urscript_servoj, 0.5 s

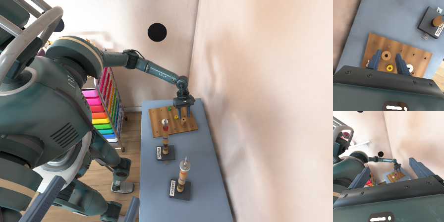R joints 35 47 23 120 -48 84 -17, 318 -230 1358, 13 99 -7, 99 -13 0, 110. L joints 29 55 -45 78 -99 64 -60, 465 355 813, 13 -34 -93, -92 -39 1, 41. Torso joints 476. Camera 427 -281 1626, -7 63 -77, 99 11 0
servoj([0.6132, 0.8186, 0.4014, 2.0949, -0.8390, 1.4617, -0.2985]) # right
rq_move(0) # right
servoj([0.5123, 0.9638, -0.7866, 1.3654, -1.7225, 1.1144, -1.0518]) # left
rq_move(160) # left
set_torso([0.476])

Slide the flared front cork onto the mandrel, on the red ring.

servoj([0.5100, 0.9398, -0.7944, 1.3227, -1.7310, 1.0941, -1.0763]) # left
